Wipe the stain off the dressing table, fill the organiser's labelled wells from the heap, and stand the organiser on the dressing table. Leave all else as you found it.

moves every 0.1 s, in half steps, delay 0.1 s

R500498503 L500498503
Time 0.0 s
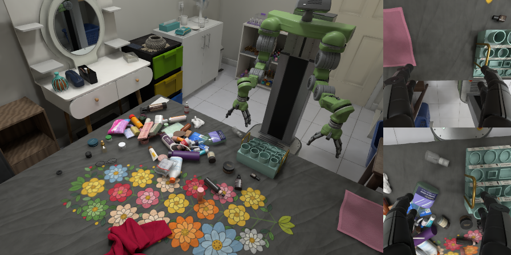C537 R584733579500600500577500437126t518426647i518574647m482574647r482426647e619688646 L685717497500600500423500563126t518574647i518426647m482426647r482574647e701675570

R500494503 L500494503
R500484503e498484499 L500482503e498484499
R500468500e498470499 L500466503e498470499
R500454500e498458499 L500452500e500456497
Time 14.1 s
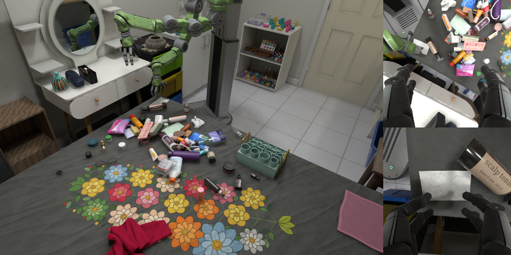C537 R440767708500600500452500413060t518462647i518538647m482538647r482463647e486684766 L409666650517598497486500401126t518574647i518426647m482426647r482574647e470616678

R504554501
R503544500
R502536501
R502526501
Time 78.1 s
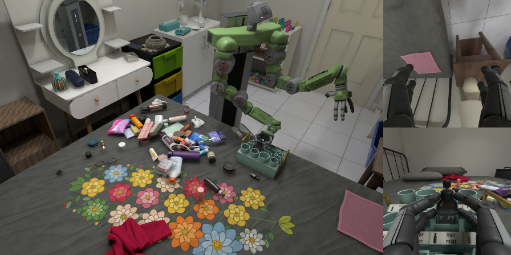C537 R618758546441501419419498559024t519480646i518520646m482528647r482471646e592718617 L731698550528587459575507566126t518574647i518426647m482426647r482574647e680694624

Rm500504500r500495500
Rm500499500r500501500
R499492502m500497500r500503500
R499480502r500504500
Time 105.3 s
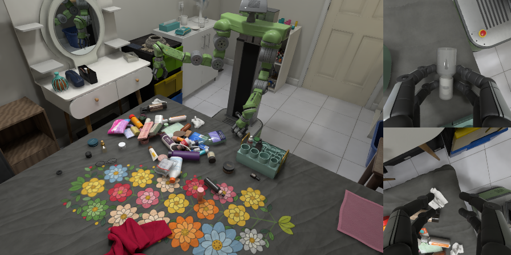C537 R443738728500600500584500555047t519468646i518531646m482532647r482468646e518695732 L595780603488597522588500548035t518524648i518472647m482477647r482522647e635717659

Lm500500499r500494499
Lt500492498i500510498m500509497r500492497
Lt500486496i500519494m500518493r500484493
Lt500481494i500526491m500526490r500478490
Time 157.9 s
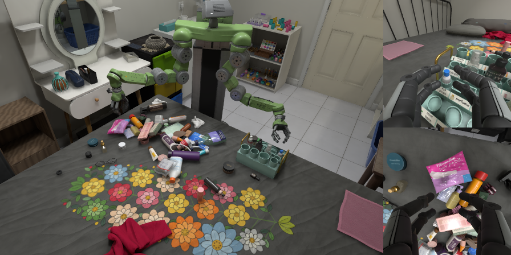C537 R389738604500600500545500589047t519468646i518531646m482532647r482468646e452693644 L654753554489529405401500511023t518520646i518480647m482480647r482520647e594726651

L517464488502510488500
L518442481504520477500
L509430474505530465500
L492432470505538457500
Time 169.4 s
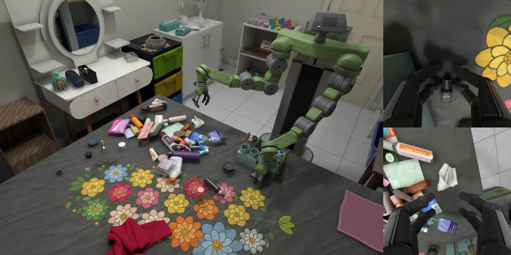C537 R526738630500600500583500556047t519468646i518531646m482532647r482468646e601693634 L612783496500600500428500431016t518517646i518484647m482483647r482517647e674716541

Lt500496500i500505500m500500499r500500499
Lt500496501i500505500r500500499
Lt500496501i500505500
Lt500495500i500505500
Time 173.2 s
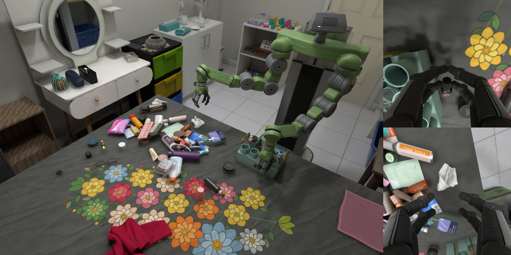C537 R526738630500600500583500556047t519468646i518531646m482532647r482468646e601693634 L614756498503600494425498434000t518508645i518495646m482484647r482515647e674712544

L539402540467528486500
L544410547463532485500t500498499
L549420554459538484500
L552434556453540484500
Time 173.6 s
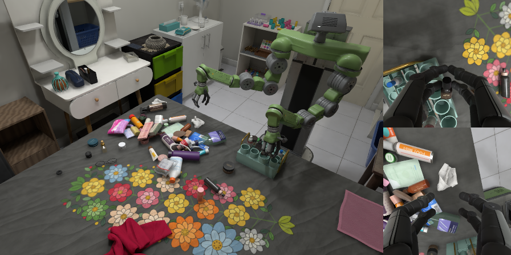C537 R526738630500600500583500556047t519468646i518531646m482532647r482468646e601693634 L621737505507596471413492451000t518508645i518495646m482484647r482515647e679711554

L551452558452542486500
L548466558454542490500t500497500e570560566
L544480560454544493500
L538490560453544494500
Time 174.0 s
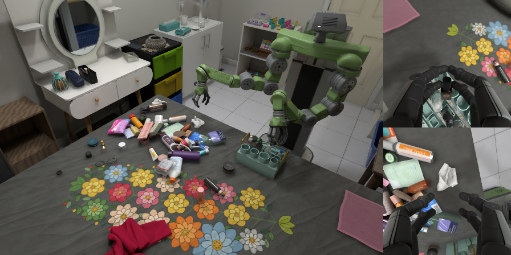C537 R526738630500600500583500556047t519468646i518531646m482532647r482468646e601693634 L631725516501580440402487482000t518508645i518494646m482484647r482515647e691721569

L536504564451544496500i500504499
L529514566452544499500t500498499
L519526571453544503500
L510540576455544504500
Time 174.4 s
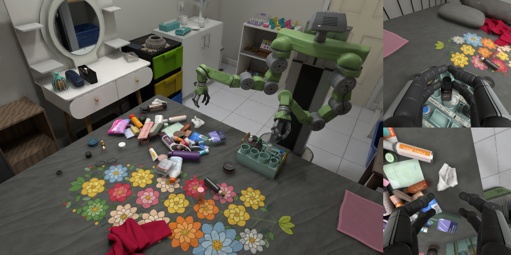C537 R526738630500600500583500556047t519468646i518531646m482532647r482468646e601692634 L637724529479555419402489518000t518507646i518494646m482484647r482515647e714734578

L497556578458540504500
L483570577464536506500
L470578574472530505500
L463580566479522503500
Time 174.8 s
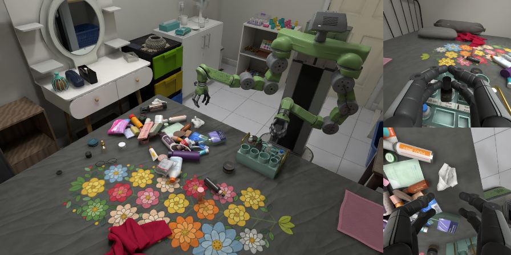C537 R526738630500600500583500556047t519468646i518531646m482532647r482468646e601693634 L636734544453529416412496547000t518507646i518494646m482484647r482515647e736737574

L461578556486516504500
L466574544492512504500
L478558526496506502500
L494538510
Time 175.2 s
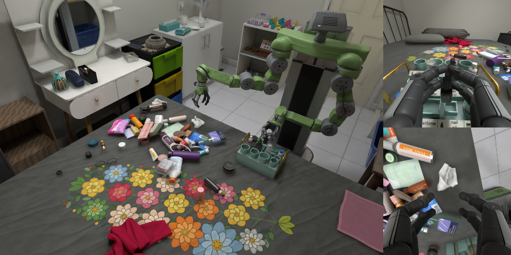C537 R526738630500600500583500556047t519468646i518531646m482532647r482468646e601693634 L628750556443517420419500558000t518507646i518494646m482484647r482515647e734739573

L500518503
L503506500
hold
hold
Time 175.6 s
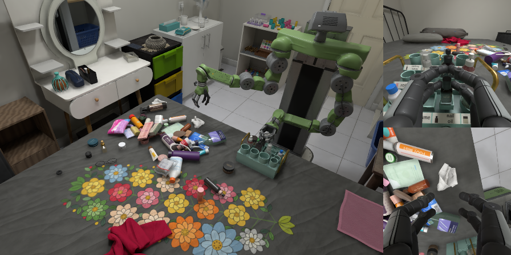C537 R526738630500600500583500556047t519468646i518531646m482532647r482468646e601693634 L627755558442517420419500559000t518507646i518494646m482484647r482515647e732740573

hold
L502502501495500503500
L502506501489502507500
L500508503488502508500
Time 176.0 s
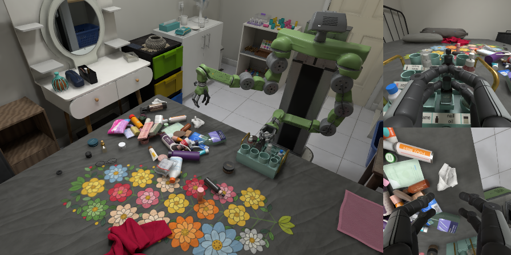C537 R526738630500600500583500556047t519468646i518531646m482532647r482468646e601693634 L627755558442516420419500559000t518507646i518494646m482484647r482515647e732740573

L500506503490500509500
L500512503493500505500
L502520501
L503528500
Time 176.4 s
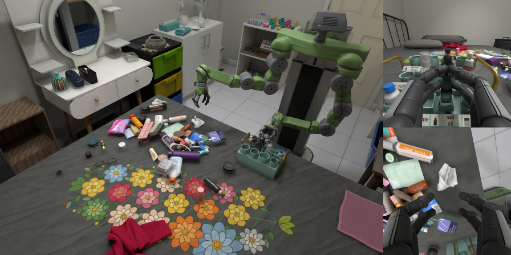C537 R526738630500600500583500556047t519468646i518531646m482532647r482468646e601693634 L627758558441507420420500559000t518507646i518494646m482484647r482515647e732741574

L503530500
L502520501
hold
hold
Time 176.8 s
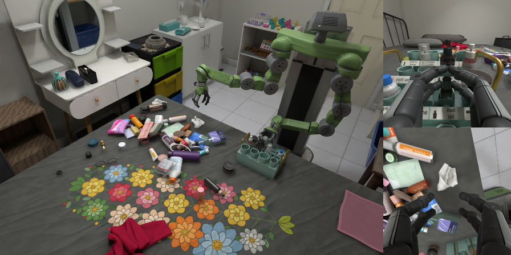C537 R526738630500600500583500556047t519468646i518531646m482532647r482468646e601693634 L627762558441507420420500559000t518507646i518494646m482484647r482515647e731741574

hold
Lt500499499i500501499m500505498r500495498
Lt500506500i500494500m500502499r500499499
Lt500512501i500486501m500498500r500503500
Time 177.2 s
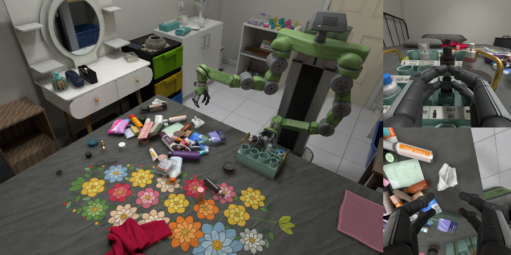C537 R526738630500600500583500556047t519468646i518531646m482532647r482468646e601693634 L627762558441507420420500560000t518508646i518494646m482484647r482515647e731741574

Lt500513501i500485501m500497500r500505500
Lm500497500
Lt500503500i500495500
Lr500501500
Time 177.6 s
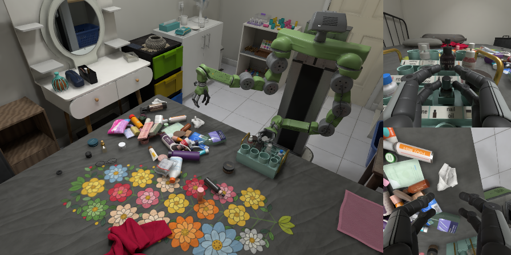C537 R526738630500600500583500556047t519468646i518531646m482532647r482468646e601693634 L627763558441507420420500560026t518521647i518479647m482480647r482520647e731741574

hold
L506496505
L513490516t500499500i500501500
L526478532
L536466548499500502500t500499500
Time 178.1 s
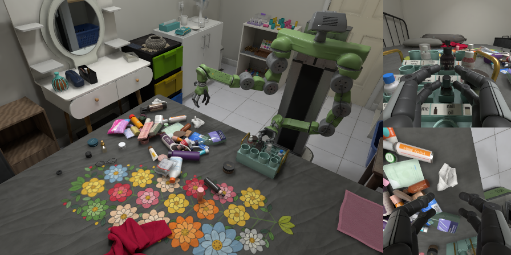C537 R526738630500600500583500556047t519468646i518531646m482532647r482468646e601693634 L629760562441507420420501560025t518520647i518480647m482480647r482520647e732741573

L539460550
L530462538
L518470523
L507484511
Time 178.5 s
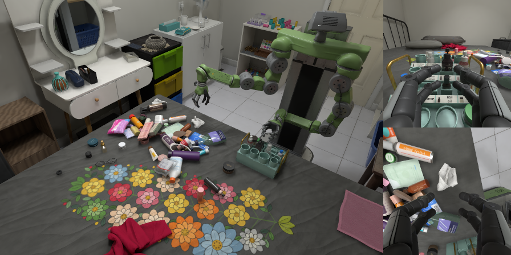C537 R526738630500600500583500556047t519468646i518531646m482532647r482468646e601693634 L635753570440507420420500560024t518520647i518480647m482480647r482520647e732740571

L503496503
hold
hold
R486498507502498501500t500505500i500495500m500495500r500505500 L513490487503498500500
R464500512502494501500 L524480471506494499500
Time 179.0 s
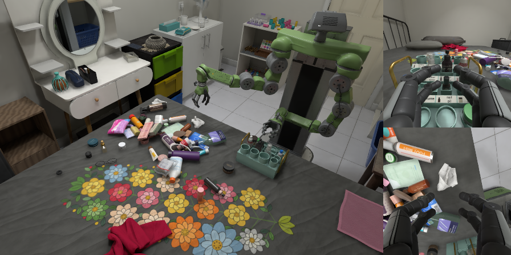C537 R525738630500600500583500556047t519468646i518531646m482531647r482468646e600692634 L636753570441507420420500560024t518520647i518480647m482480647r482520647e733740571

R436504512505488504500i500496500 L537468450511488499500
R417510503509480508500t500504499i500494499m500494499r500506499 L542458431515482497500
R417516475514472512500t500501500i500499500m500499500r500501500 L545456415523474498500
R429516451517466514500i500501500 L541458407527468499500
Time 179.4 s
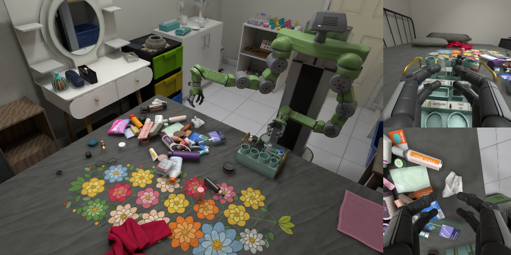C537 R514739632498600503578499562037t519474646i518526646m482526647r482473646e590690634 L642747560447514416415497553024t518520647i518480647m482480647r482520647e738738567

R452514445514470514500t500499501 L534460400531462500500
R472510453508476512500 L526462394537458502500
R489506473m500501500 L518466390542456506500
R496500492502496504500 L510470391543456507500
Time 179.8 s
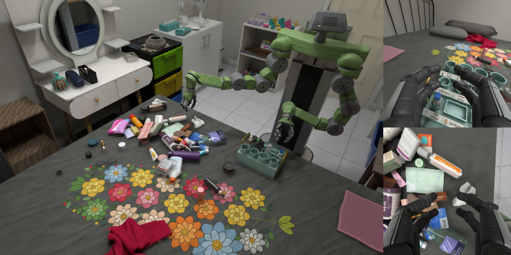C537 R502743623490599511564498577037t519474647i518527646m482526647r482473646e584691627 L649740539469534411405488529024t518520647i518480647m482480647r482520647e740736572

L506470390544454513500
R503498500 L503472388544454516500
L501470386545454522500
L499468385542454525500
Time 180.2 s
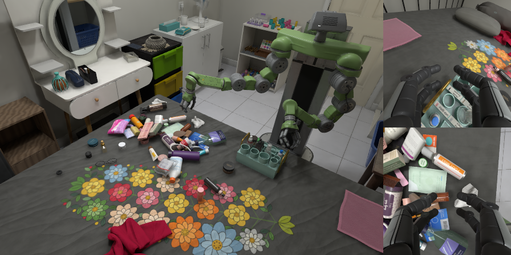C537 R501743622488599512562498578037t519474647i518527646m482527647r482473646e584691627 L651735517493560420403477492024t518520647i518480647m482480647r482520647e722735577

L502466385538456529500
L505466385534460534500
L512464385532462537500
L517462386528462539500
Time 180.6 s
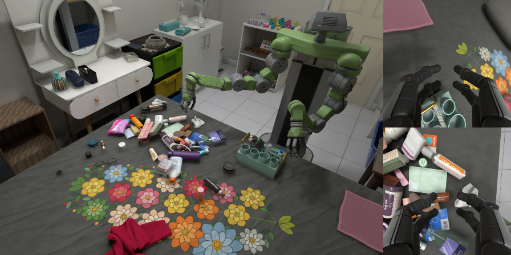C537 R501743621488599512562498578037t519474647i518527646m482527647r482473646e585691627 L652729491500581442419466452024t518520647i518480647m482480647r482520647e700724559

L523462389524462540500
L527462392518464541500
L533466398512468541500
L537472406508472540500
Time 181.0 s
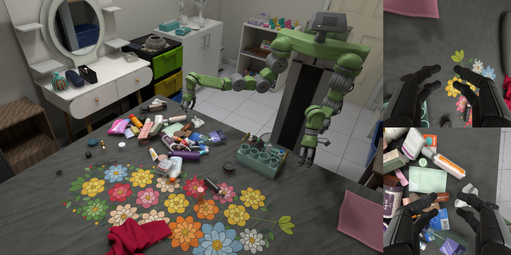C537 R501743621488599512562498578037t519474647i518527646m482527647r482473646e585691627 L655722471491588454442458430024t518520647i518480647m482480647r482520647e699715546

L536484426504478532500
L529492449502484523500
L517498473500492513500
hold
